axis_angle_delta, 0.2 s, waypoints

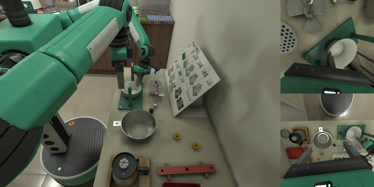R 440 -240 312, 0 0 -100, 0 100 0, 108. L 538 5 60, -26 -20 -94, -77 -55 33, 2. Base. Camera 450 -674 624, 11 72 -68, 99 -13 2

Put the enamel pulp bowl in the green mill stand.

right position: 0.0 0.3 -2.3; rotation: -0.53 -0.02 0.84 4.0; gripper: 7.4
left position: 0.1 0.2 0.3; rotation: 0.96 0.28 0.09 0.1; gripper: 1.9
base: 0.0 0.0 0.0
